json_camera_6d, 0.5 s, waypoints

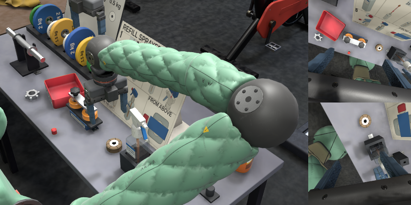R -131 32 1210, 0 77 64, 86 -32 39, 88. L -204 -226 1318, -1 77 64, 74 43 -51, 110. Camera 1028, 1 -77 -64
{"right": {"position": [-0.131, 0.032, 1.210], "rotation": [-0.509, -0.550, 0.662, 0.861, -0.323, 0.394], "gripper": 0.088}, "left": {"position": [-0.204, -0.226, 1.318], "rotation": [0.671, -0.466, 0.577, 0.741, 0.433, -0.513], "gripper": 0.110}}

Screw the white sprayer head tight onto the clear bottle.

{"right": {"position": [-0.091, 0.081, 1.150], "rotation": [-0.495, -0.556, 0.667, 0.869, -0.310, 0.386], "gripper": 0.088}, "left": {"position": [-0.202, -0.225, 1.316], "rotation": [0.670, -0.467, 0.577, 0.742, 0.434, -0.511], "gripper": 0.110}}
